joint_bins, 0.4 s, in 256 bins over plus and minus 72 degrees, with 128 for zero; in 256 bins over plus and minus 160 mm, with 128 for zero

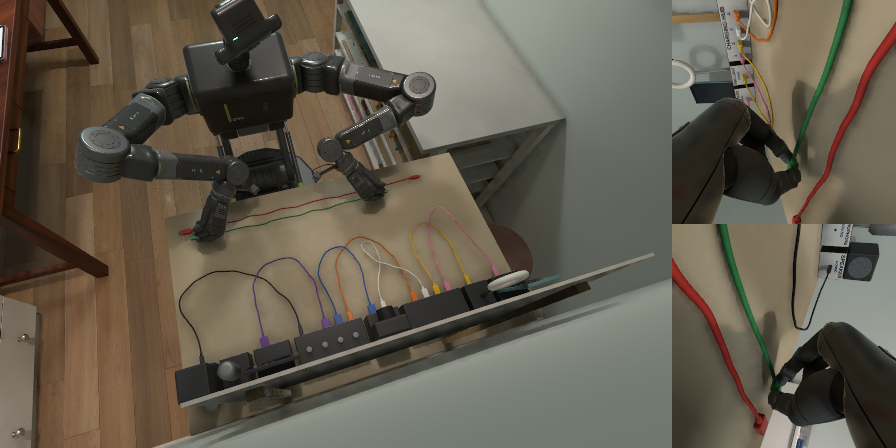R joints 133 24 -126 131 63 -107 84, 455 -232 21, -1 -78 -63, 100 -1 0, 0, tips 15 37 125, 16 58 126, 6 44 65, -10 42 58, -22 41 53. L joints 119 53 -114 136 38 -112 60, 459 331 21, 1 78 -63, -100 1 -1, 0, tips 16 -35 124, 16 -56 126, 7 -44 65, -10 -42 58, -21 -41 52. Torso joints 128. Base. Camera 954 -30 997, -39 18 -90, 30 95 6

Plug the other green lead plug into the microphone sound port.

128 128 128 128 128 128 128 1 128 128 128 128 128 128 128 128 128 128 128 128 128 128 128 128 127 128 128 128 128 128 1 128 128 128 128 128 128 128 128 128 128 128 128 128 128 128 128 128 128 128
